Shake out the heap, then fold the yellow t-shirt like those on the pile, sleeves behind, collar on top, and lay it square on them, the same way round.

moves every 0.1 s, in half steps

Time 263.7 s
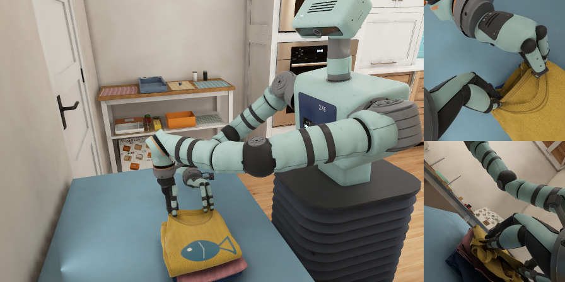C522 R493627426524567429522425437000t511534605i521543605m502545606e516610530 L470627419523571433523429433000t510465603i519462604m503456606e525571396

Rt501486499i498514500m501511499 Lt503514501i499482501m501488499
Rt501486499i498513499m501511499 Lt502513501i499484500m500489499
Rt500494499i498506499m500505499 Lt500506501i499493500m500495500
Rt500499500i499501500m500502500 Lt500501500i499498500
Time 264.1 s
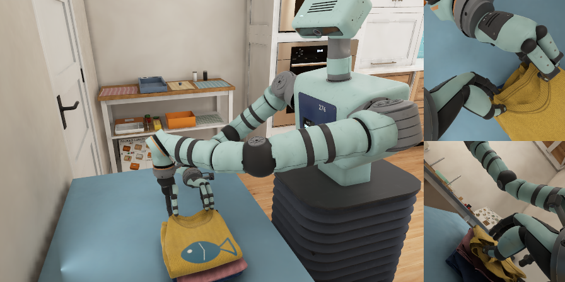C522 R493627426524567429522425437024t513521604i518558605m504557605e516610530 L470627419523571433523429433024t513479604i518442605m503443605e525571396

hold
Lm500501500
hold
R503496500
R501496501 L503498500
R501496504 L501496504
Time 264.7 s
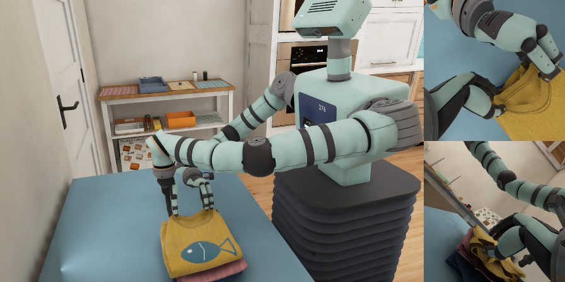C522 R493627426524567429522425437022t513522604i518557605m503557605e516610530 L470627419523571433523429433023t513478604i518443605m503444605e525571396

R500496508501500501500 L501494507
R498494510504500501500 L501494510501500501500
R497492511507500501500 L498492513504500501500
R497490514510500504500 L498490516506500503500
